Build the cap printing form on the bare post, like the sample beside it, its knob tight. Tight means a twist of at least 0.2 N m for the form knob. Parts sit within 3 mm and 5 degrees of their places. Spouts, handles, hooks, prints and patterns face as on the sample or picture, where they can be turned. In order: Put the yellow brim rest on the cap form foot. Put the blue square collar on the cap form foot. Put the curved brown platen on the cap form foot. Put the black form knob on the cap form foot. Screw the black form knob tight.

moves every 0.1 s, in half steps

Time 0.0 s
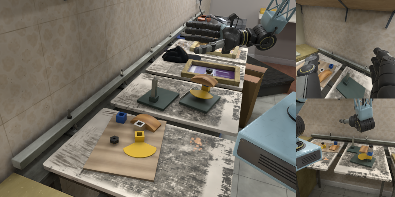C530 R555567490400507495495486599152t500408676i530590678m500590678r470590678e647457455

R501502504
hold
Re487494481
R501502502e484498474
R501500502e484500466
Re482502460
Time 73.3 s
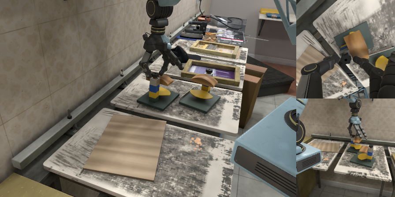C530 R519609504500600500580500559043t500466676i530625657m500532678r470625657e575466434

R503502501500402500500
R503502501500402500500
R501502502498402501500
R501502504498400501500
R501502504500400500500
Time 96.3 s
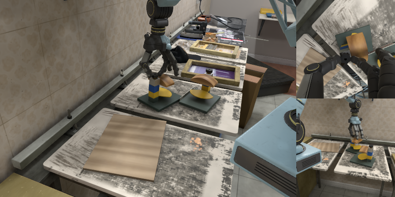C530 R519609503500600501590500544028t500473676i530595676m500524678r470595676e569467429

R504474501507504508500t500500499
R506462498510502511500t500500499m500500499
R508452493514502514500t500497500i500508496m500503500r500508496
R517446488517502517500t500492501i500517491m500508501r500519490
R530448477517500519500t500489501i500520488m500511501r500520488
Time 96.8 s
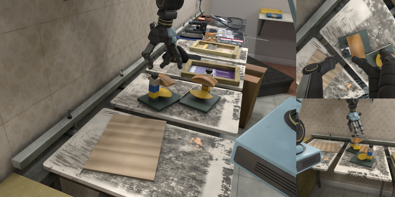C530 R521597501488598513590506543037t500469675i530607671m500529678r470608670e581458422

R538456470517500519500t500487501i500519487m500512501r500516489
R536470470514500516500t500487500i500512490m500512500r500511492
R529478475511500513500t500489500i500508493m500510500r500509493
R521488482507500508500i500505496m500507500
R514496491506500504500r500502498
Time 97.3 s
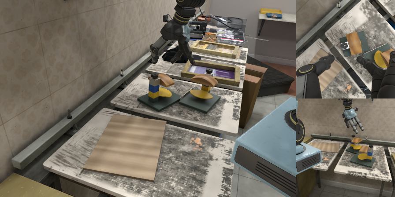C530 R528589494476594523589512544067t500454676i530624657m500544678r470623658e600450411

R506502498
Rr500501498
Rr500503497
Rr500505496
Rr500503497
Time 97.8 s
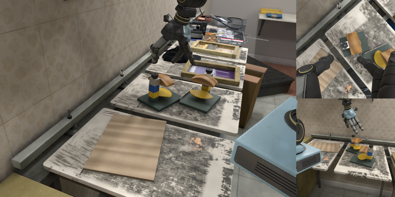C530 R528589494476594524589511545069t500453676i530624657m500545678r470623658e601449410

Rr500503497
Rr500501499
hold
R501506504
hold
hold
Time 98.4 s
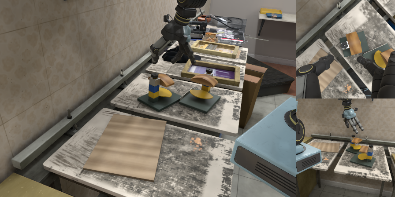C530 R528589494476594524589511545069t500453676i530624657m500545678r470625657e601449410

hold
hold
hold
hold
hold
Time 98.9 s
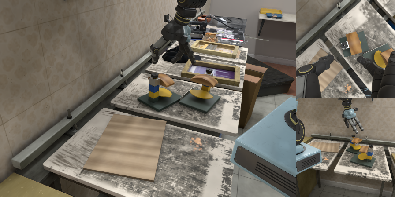C530 R528589494476594524589511545069t500453676i530624657m500545678r470625657e601449410

hold
